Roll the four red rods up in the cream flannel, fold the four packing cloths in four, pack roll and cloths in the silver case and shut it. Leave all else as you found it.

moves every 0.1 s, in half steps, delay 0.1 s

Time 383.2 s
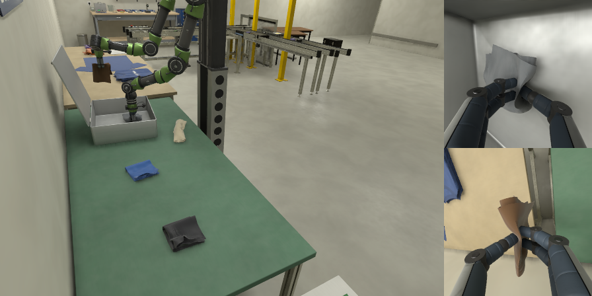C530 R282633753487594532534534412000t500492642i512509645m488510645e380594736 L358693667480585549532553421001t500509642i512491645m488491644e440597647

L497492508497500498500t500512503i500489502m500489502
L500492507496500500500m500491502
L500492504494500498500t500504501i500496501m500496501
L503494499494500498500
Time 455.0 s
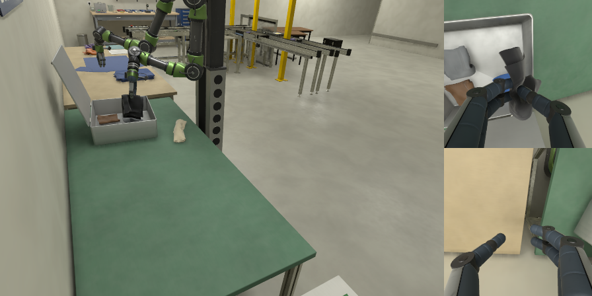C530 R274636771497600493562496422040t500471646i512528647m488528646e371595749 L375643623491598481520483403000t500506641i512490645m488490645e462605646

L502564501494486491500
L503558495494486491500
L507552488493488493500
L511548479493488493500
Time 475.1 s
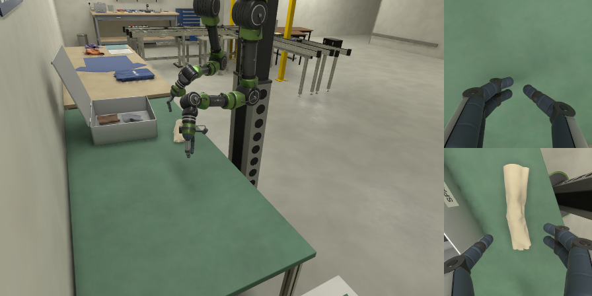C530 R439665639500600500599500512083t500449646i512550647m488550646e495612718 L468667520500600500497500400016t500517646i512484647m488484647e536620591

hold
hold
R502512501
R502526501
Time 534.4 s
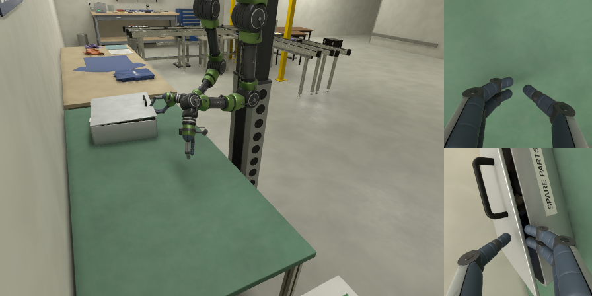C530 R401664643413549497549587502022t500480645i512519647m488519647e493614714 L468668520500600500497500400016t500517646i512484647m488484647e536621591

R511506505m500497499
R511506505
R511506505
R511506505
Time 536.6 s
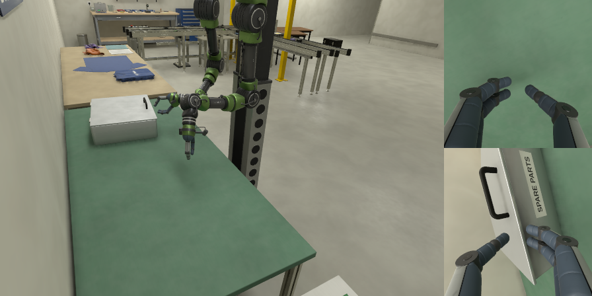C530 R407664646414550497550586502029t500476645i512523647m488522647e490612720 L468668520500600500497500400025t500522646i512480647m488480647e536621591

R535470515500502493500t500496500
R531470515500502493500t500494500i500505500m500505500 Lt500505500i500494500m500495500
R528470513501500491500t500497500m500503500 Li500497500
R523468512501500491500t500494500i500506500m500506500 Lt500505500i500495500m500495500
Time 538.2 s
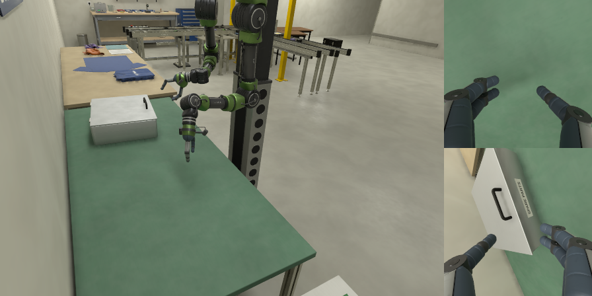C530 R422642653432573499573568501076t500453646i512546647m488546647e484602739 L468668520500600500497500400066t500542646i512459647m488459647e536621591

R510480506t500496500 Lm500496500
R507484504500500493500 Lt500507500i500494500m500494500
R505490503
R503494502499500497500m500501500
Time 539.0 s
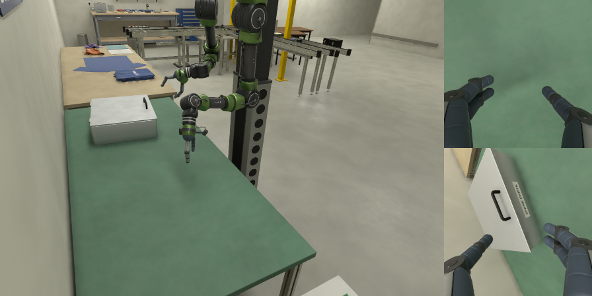C530 R424639654436577499577564501083t500449646i512550647m488550647e484601740 L468668520500600500497500400080t500549646i512453647m488452647e536621591

hold
hold
hold
hold
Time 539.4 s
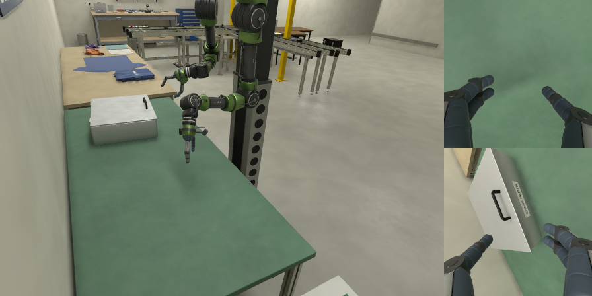C530 R424639654436577499577564501083t500449646i512550647m488550647e485601740 L468668520500600500497500400080t500549646i512452647m488452647e536621591

hold
hold
hold
hold
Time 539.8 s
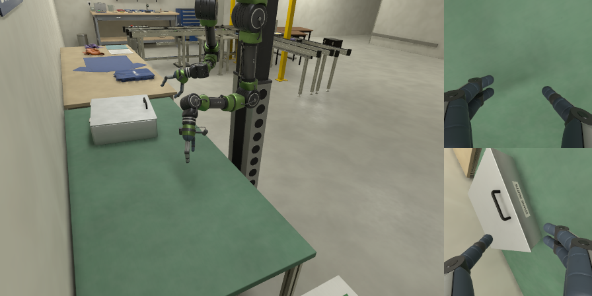C530 R424639654436577499577564501083t500449646i512550647m488550647e485601740 L468668520500600500497500400080t500549646i512452647m488452647e536621591

done
